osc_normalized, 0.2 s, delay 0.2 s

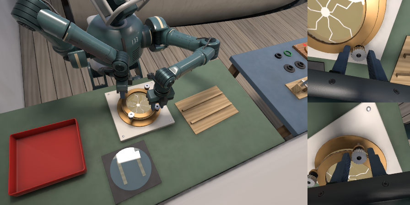R 299 -63 942, -1 0 -100, -96 29 1, 35. L 428 65 942, 0 -1 -100, 7 100 -1, 35. Base. Camera 785 -196 1652, -45 30 -84, 39 91 11

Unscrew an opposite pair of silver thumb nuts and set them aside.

[0.000, 0.000, 0.000, 0.000, 0.000, 0.386, 0.65, -0.001, 0.002, 0.001, 0.000, 0.000, 0.386, 0.66, 0.000, 0.000, 0.000]
